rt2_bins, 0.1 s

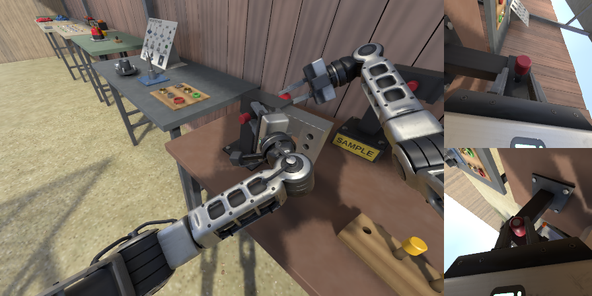R 607 -249 183, 19 83 -53, -53 -37 -76, 25. L 524 -137 182, 100 9 1, -1 1 100, 40. Base. Camera 124 -9 418, 76 -8 -65, -11 -99 0

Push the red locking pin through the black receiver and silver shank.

0 128 128 128 128 128 128 219 128 128 128 128 128 128 152 128 128 128
